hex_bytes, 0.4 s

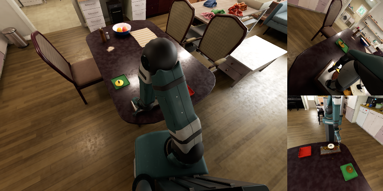R -53 763 386, 0 100 0, -53 0 85, 24, tips 15 19 124, 15 72 125, 6 43 74. Base. Camera 863, 0 84 54, 100 0 0

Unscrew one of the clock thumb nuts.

6A78E27FF7FC7FE8D3BF380080080080281A806800800800800800800
